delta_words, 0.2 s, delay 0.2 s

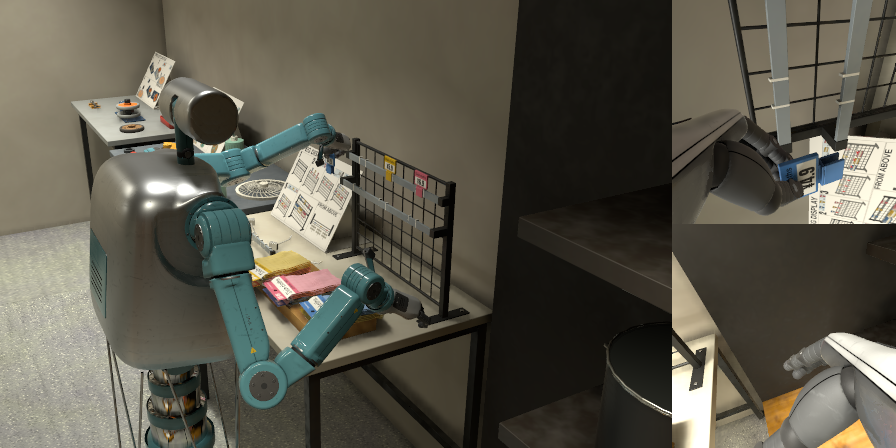R 138 808 1473, -10 67 74, 96 25 -10, 96, tips 15 -12 123, 21 106 124, 4 106 125. L -19 635 2163, -32 62 72, -90 3 -43, 0, tips 15 -38 124, 22 -53 125, 4 -54 124. Base. Camera 1005, 0 37 93, 100 0 0

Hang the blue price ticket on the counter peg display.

R right 0 tipaway 0 L right 72 up 64 near 26 tipaway 0 close 1t501488496i499508497m500505498 B500500500
